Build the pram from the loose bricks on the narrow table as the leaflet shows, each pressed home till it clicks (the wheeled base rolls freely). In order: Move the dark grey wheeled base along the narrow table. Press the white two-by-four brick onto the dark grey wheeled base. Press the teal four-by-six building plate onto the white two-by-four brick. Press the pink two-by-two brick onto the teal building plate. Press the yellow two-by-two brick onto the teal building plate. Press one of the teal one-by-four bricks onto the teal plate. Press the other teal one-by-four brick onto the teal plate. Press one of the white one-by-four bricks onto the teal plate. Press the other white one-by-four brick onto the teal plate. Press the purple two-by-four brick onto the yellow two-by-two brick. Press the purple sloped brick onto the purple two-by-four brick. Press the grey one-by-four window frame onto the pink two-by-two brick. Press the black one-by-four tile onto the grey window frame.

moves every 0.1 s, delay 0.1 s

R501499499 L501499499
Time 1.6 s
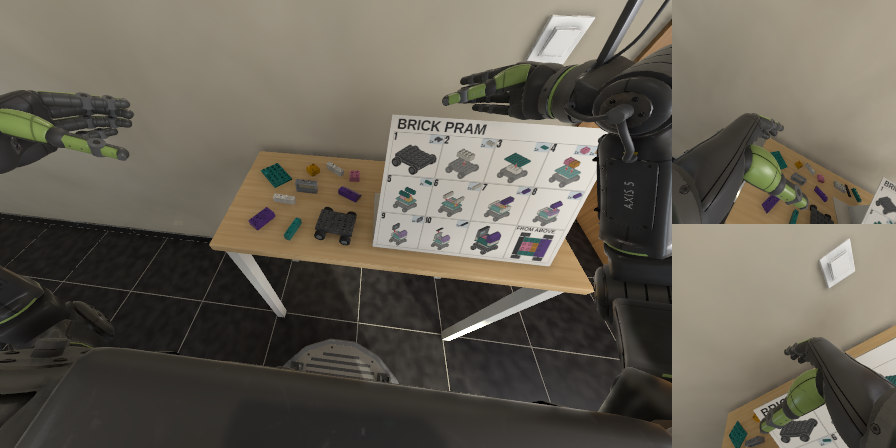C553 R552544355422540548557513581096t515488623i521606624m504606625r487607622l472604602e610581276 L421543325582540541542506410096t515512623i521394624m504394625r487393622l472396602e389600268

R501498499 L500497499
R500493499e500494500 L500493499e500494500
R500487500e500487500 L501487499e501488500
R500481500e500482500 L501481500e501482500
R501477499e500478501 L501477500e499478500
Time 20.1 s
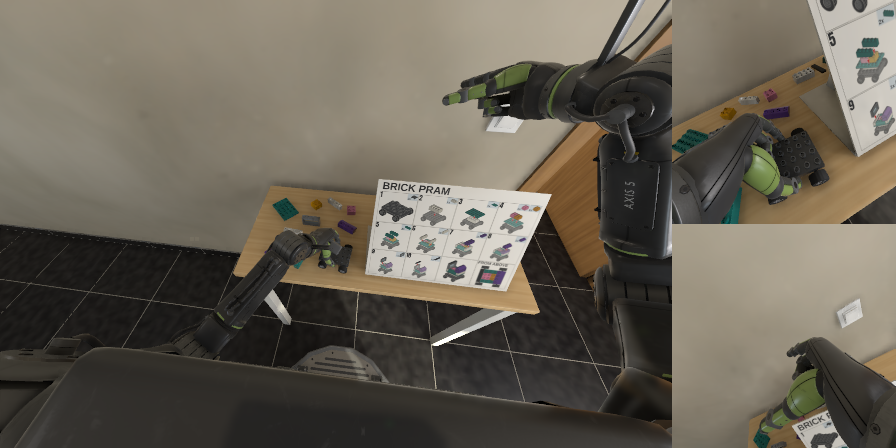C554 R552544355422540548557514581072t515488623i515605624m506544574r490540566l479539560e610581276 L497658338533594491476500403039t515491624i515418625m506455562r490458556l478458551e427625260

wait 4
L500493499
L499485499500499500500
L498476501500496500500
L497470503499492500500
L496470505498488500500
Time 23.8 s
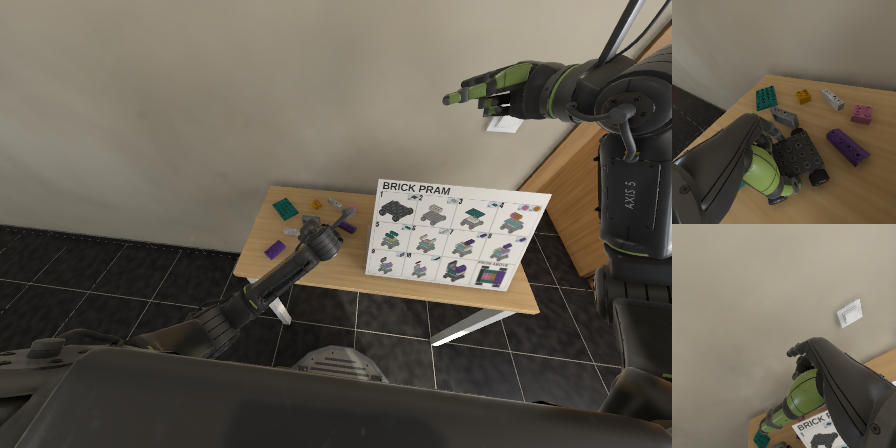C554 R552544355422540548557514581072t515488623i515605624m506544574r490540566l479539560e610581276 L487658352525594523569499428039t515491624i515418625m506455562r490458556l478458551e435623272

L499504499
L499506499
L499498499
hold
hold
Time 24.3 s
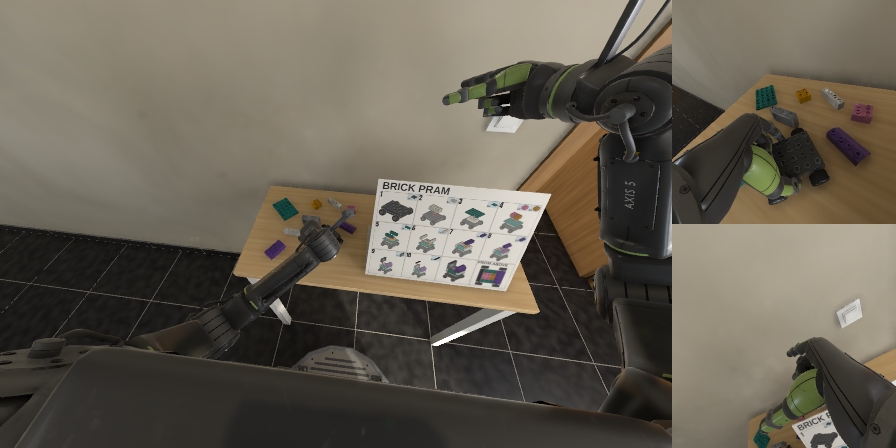C554 R552544355422540548557514581072t515488623i515605624m506544574r490540566l479539560e610581276 L487658352525594523569500428040t515491624i515418625m506455562r490458556l478458551e435623272

hold
hold
hold
hold
hold
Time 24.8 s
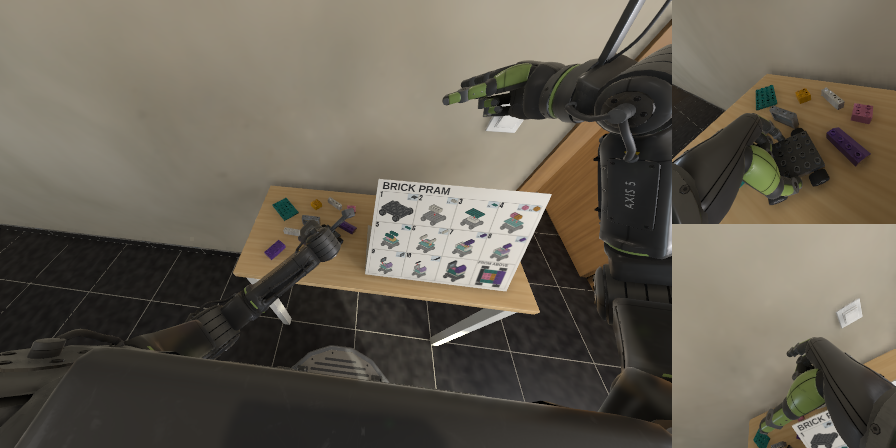C554 R552544355422540548557514581072t515488623i515605624m506544574r490540566l479539560e610581276 L487658352525594523569500428040t515491624i515418625m506455562r490458556l478458551e435623272

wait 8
Lt500481499i502518498r500499500
hold
hold
hold
Lt500490499i500509499
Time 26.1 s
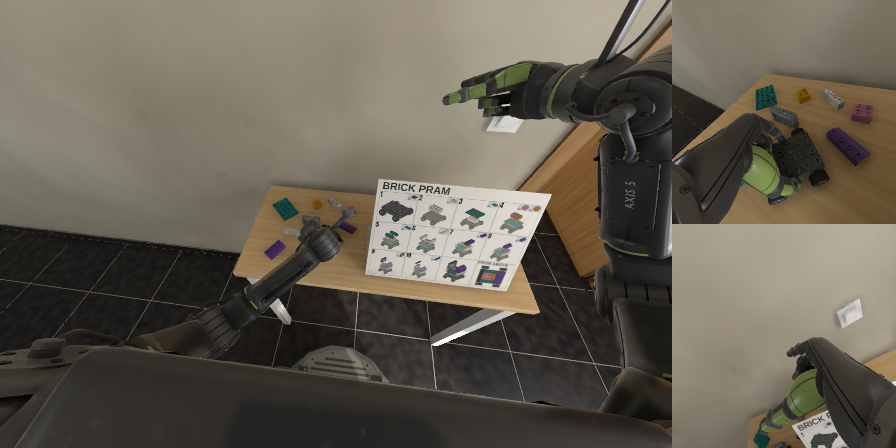C554 R552544355422540548557514581072t515488623i515605624m506544574r490540566l479539560e610581276 L487658352525594523569499428040t515491625i516418625m506455562r490457556l478458551e435623272

Lt500500499i499500500
Lt500502500i500498500
Lt500504500i500496500
Lt501506500i501492500m500501503r500501502l500501501
Li500493500m500501507r500500504l501502505
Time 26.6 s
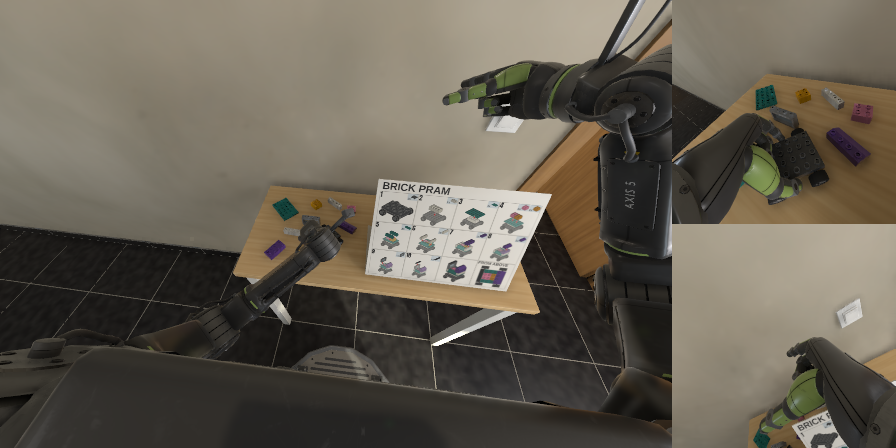C554 R552544355422540548557514581072t515488623i515605624m506544574r490540566l479539560e610581276 L487658352525594523569499428045t515494624i515414625m506455562r490457556l478458551e435623272

Lt500502500i500496500m500501509r500501504l500501504
Lr500503504l501502504
L499495499m500500505r500502504l501501504
L499486499r500501505l501501504
L495479499
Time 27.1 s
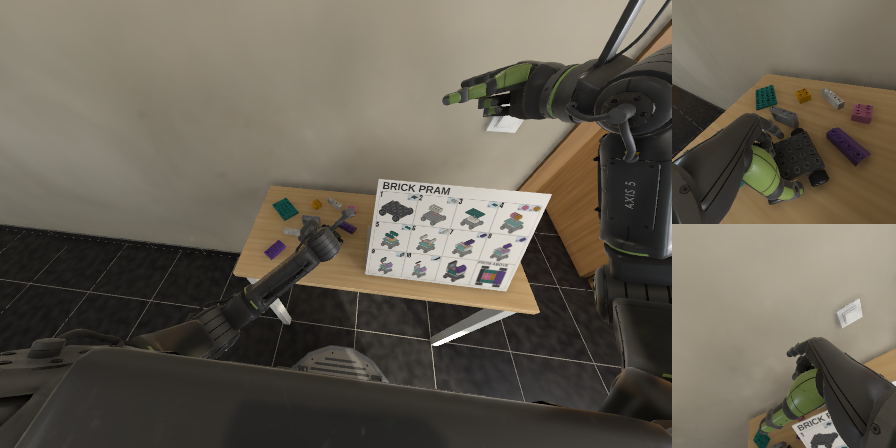C554 R552544355422540548557514581072t515488623i515605624m506544574r490540566l479539560e610581276 L487657352525594523569499428050t515498624i515409625m506457573r490460563l479461557e435623272

L487477497
L476478494r500500501l500500501
L466482492e472497494
L458485490e465495491
L456487490e464493488
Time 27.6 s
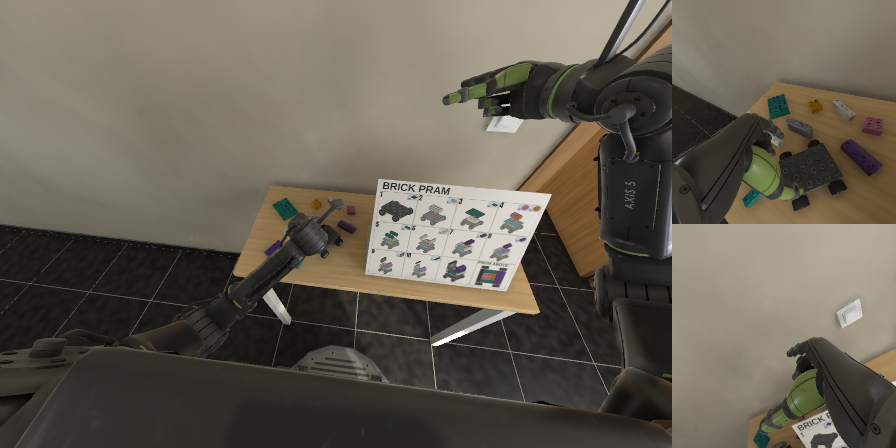C554 R552544355422540548557514581072t515488623i515605624m506544574r490540566l479539560e610581276 L476646350525594523569500428050t515498624i515409625m506456574r490460566l478461560e423621270

L457488490e465492487
L457488490e465490486
L457488490e465488485
L457487491e465485484
L462488492e470485485
